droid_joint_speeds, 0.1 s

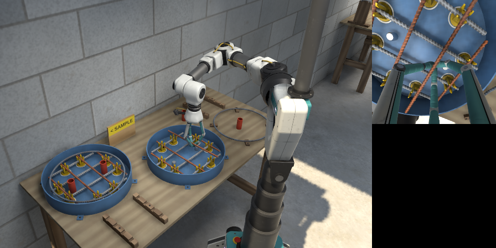R joints 76 66 -87 127 -102 85 10, 351 -219 59, 0 0 -100, -63 -78 0, 0, tips 0 -4 199, 4 3 200, -4 3 199. Torso joints 369. Base. Camera 354 1059 1073, 2 -82 -57, -100 -5 4

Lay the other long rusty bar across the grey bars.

[-0.10, 0.01, -0.05, -0.04, -0.10, -0.11, 0.06, 0.91, 0.000, 0.000, 0.000, 0.000, 0.000, 0.000, 0.000, 0.000, 0.000, 0.000, 0.000, 0.000, 0.00]
